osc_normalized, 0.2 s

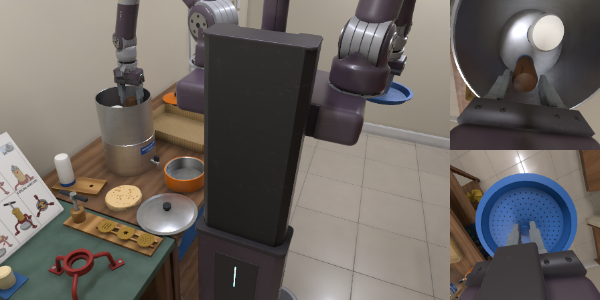R 462 -280 1122, 24 -5 -97, -22 -98 0, 21. L 191 568 1014, 0 0 -100, -12 99 0, 58. Base. Camera -796 -174 1579, 79 29 -54, 37 -93 3

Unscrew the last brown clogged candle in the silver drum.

[0.000, 0.000, 0.000, 0.000, 0.000, 0.000, 0.66, 0.000, 0.000, 0.000, 0.000, 0.003, -0.598, -0.22, 0.000, 0.000, 0.000]
